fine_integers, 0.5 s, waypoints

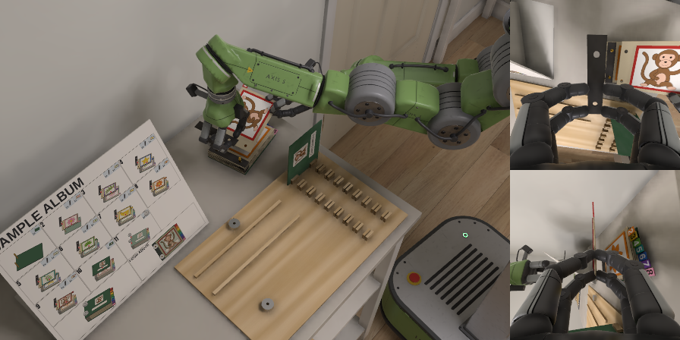R 558 386 107, 44 87 -22, 10 -30 -95, 0, tips 19 -5 145, 18 6 145, -18 6 145, -18 -5 145. L 510 568 157, 1 0 -100, 33 -94 1, 16, tips 18 16 130, 18 -16 130, -18 -16 130, -18 16 130. Base. Camera -231 1064 1236, 47 -37 -80, -63 -78 -1
55780,38562,10712,-18125,2190,-4975,0,1868,-535,14496,1842,550,14536,-1842,625,14535,-1842,-473,14482,51030,56843,15702,30937,5231,109,1623,1842,1645,13038,1842,-1578,13032,-1842,-1574,13038,-1842,1648,13036,0,0,0

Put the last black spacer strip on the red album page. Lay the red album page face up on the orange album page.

55546,39304,10235,-17977,2141,-5045,0,1866,2442,12388,1842,-3566,11143,-1842,-3554,11149,-1842,3466,11297,51206,56801,14935,30992,5238,0,151,1842,1197,12798,1842,-762,12628,-1842,-801,12609,-1842,811,12593,5,5,3
